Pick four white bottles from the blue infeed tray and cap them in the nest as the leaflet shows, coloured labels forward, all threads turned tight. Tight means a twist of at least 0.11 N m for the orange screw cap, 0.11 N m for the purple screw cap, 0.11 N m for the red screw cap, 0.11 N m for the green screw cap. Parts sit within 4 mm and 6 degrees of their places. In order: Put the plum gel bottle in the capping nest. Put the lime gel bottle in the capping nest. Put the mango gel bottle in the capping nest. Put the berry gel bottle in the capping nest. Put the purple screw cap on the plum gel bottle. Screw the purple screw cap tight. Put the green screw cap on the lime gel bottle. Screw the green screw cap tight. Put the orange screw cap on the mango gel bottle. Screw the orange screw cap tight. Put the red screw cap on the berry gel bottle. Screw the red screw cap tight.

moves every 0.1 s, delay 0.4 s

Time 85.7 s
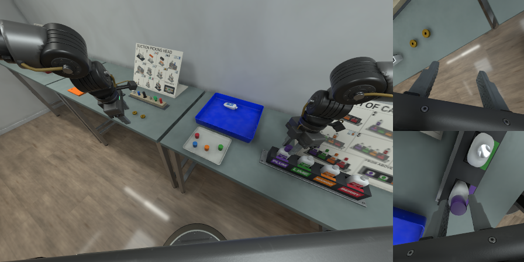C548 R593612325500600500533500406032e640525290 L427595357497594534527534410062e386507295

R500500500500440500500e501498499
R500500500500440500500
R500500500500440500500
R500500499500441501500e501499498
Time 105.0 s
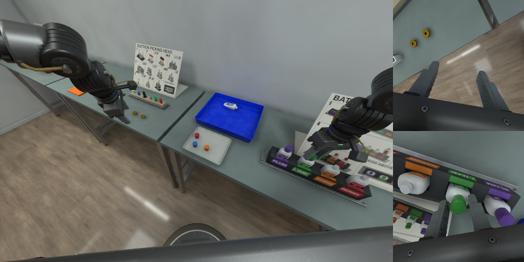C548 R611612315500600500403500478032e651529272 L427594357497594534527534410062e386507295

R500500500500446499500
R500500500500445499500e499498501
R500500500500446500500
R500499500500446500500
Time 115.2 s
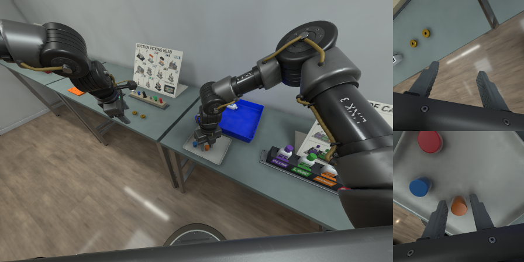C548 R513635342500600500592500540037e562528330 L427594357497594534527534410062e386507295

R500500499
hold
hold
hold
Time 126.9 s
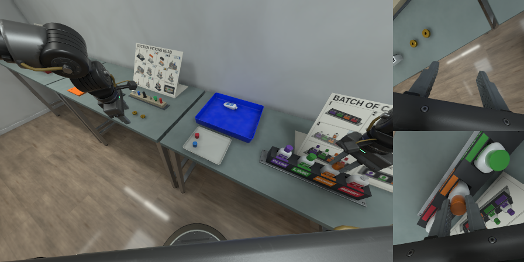C548 R628611305500600501465499594023e649511255 L427595357497594534527534410062e386507295

R499500500500557500500
R499501500500558500500e500500502
R500501500500557501500
R500500500500556501500
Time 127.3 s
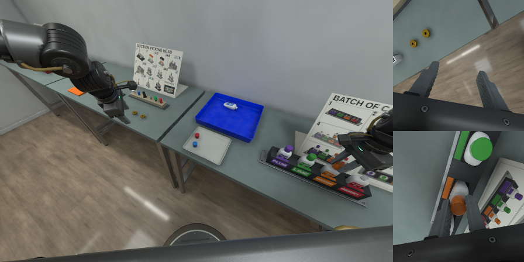C548 R628611305500600501514499599023e649512255 L427595357497594534527534410062e386507295

R500500500500546501500
R499500500500531500500
R499500500500521500500
R499500500500519500500
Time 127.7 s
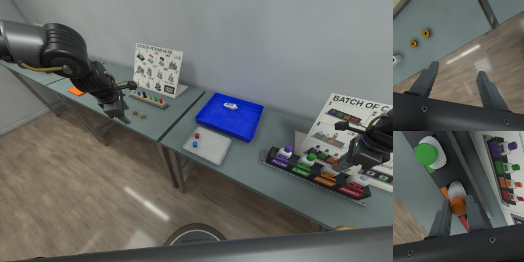C548 R628612305500600500583500556023e650513255 L427595357497594534527534410062e386507295

R499500500500519500500
R499500500500520500500
R500500500501531501500
R500500500501546501500
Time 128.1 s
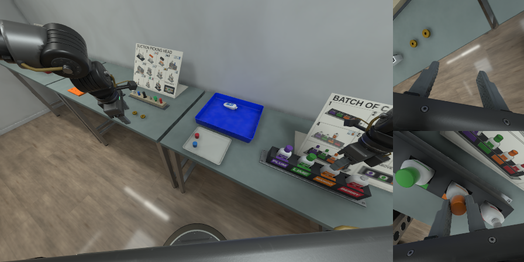C548 R628612305500600500598499521023e650514255 L427595357497594534527534410062e386507295

R500500500500555501500
R499500500500556500500
R499500500500557500500
R499500500500557500500
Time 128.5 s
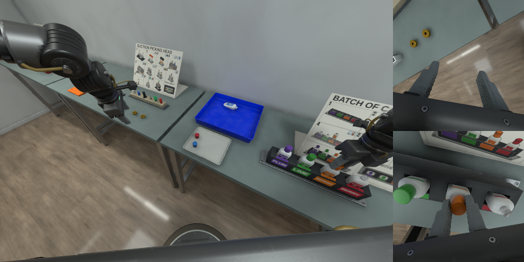C548 R628612305500600501594500465023e651515255 L427595357497594534527534410062e386507296

R500500500500558500500
R500500500500558500500
R500500500501557500500
R500500500501557500500
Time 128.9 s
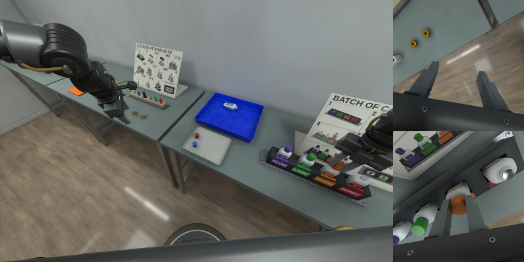C548 R628612305500600500537500407023e651516255 L427595357497594534527534410062e386507295

R500500501500557501500e500500500
R500500501500557501500
R500500500500558500500
R500500500501557499500
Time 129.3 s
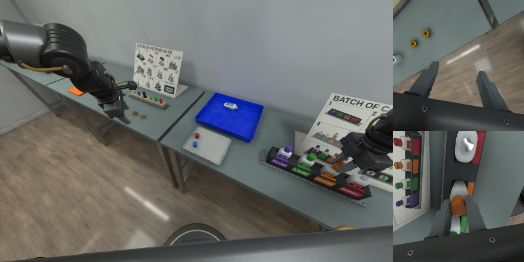C548 R628612305500600500465501406023e652518254 L427595357497594534527534410062e386507295

R500501500500558500500
R500501500500558500500
R500500500500558500500
R500500500500557500500
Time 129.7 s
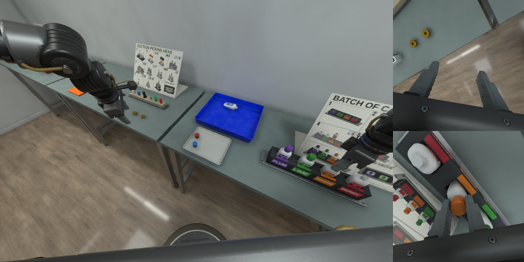C548 R628612305500600500407500462023e652518254 L427595357497594534527534410062e386507295

R500500500500539500500
R500500500501517500500
hold
R500500500500500500500
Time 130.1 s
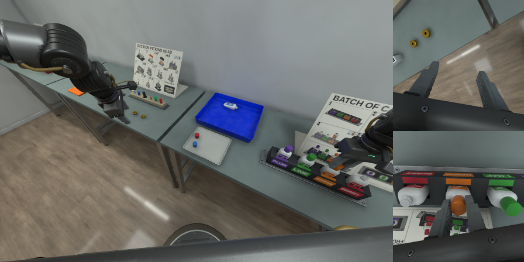C548 R628612305500600500410500543023e653519254 L427595357497594534527534410062e386507295

hold
hold
R500500500500500500510
R500500500500500500509
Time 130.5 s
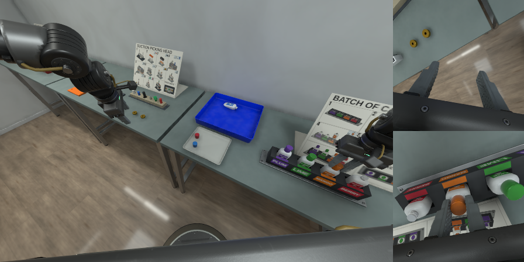C548 R628612305500600501417500556023e653520254 L427595357497594534527534410062e386507296

hold
hold
R500500500500499500500
R500500500500491500500
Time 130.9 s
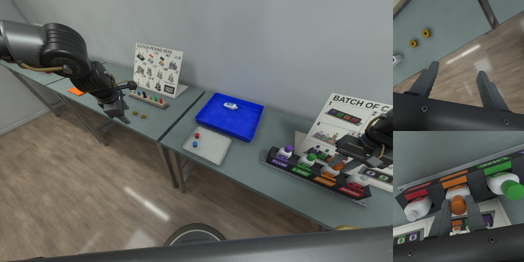C548 R628612305500600500417500556033e653520254 L427595357497594534527534410062e386507295

R500500500500480500500
R500499499500467500500
R500499499500457500500
R500500500500452500500
R500500500500450500500
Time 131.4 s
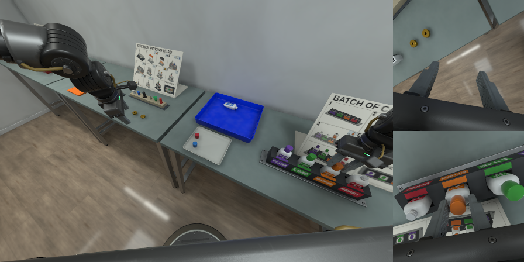C548 R628612305500600500413500548032e653520254 L427595357497594534527534410062e386507295

R500500500500450500500
R500500500500451499500
R500500500500457499500
R499499500500467500468
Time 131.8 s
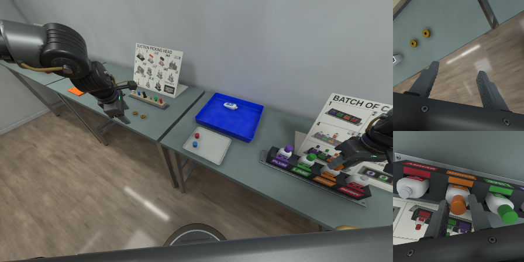C548 R628612305500600500401500488032e653519254 L427595357497594534527534410062e386507295

R500500500500481500500
R500500500500492500500
hold
hold
